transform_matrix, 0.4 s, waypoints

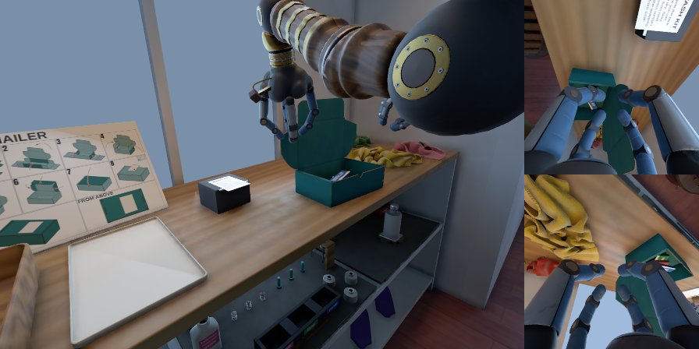R 583 -363 196, 40 28 -87, 4 94 33, 40, tips 0 -30 179, 29 0 179, 0 29 179, -29 0 178. L 613 70 215, 22 -28 -93, 55 83 -12, 40, tips 0 29 179, 29 0 179, 0 -30 179, -29 0 179. Base. Camera 86 498 305, 81 -50 -30, -54 -84 -6
right matrix: -0.917 0.041 0.396 0.583 0.165 0.944 0.284 -0.363 -0.362 0.326 -0.873 0.196; gripper: 0.040; thumb: 0.000 -0.030 0.179; index: 0.029 0.000 0.179; middle: 0.000 0.029 0.179; ring: -0.029 0.000 0.178
left matrix: -0.807 0.550 0.218 0.613 0.486 0.826 -0.284 0.070 -0.336 -0.123 -0.934 0.215; gripper: 0.040; thumb: 0.000 0.029 0.179; index: 0.029 0.000 0.179; middle: 0.000 -0.030 0.179; ring: -0.029 0.000 0.179
base: 0.000 0.000 0.000

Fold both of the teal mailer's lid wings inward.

right matrix: -0.860 -0.371 0.350 0.596 -0.255 0.907 0.335 -0.350 -0.442 0.199 -0.875 0.213; middle: 0.000 0.030 0.179; ring: -0.030 0.000 0.179
left matrix: -0.636 0.738 0.227 0.670 0.639 0.668 -0.380 0.076 -0.432 -0.097 -0.897 0.233; thumb: 0.000 0.030 0.178; index: 0.030 0.000 0.178; ring: -0.030 0.000 0.178
